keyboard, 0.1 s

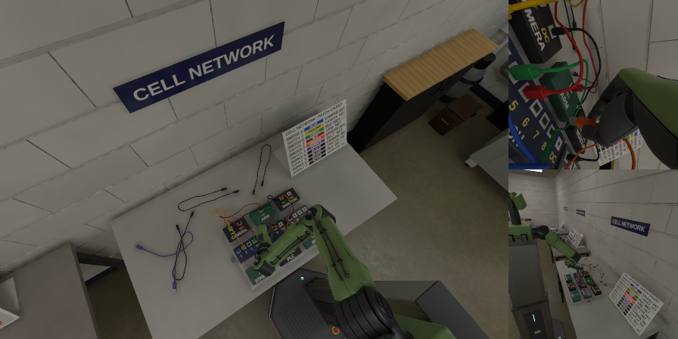R 101 1145 229, 56 68 47, -57 -10 81, 2, tips 16 34 124, 16 56 125, 7 45 63, -10 43 55. Base. Camera 2116, 2 91 42, 100 -2 0

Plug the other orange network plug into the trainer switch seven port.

> f8 k1 l1 x1 thumb 1 2 -1 index 1 -2 -1
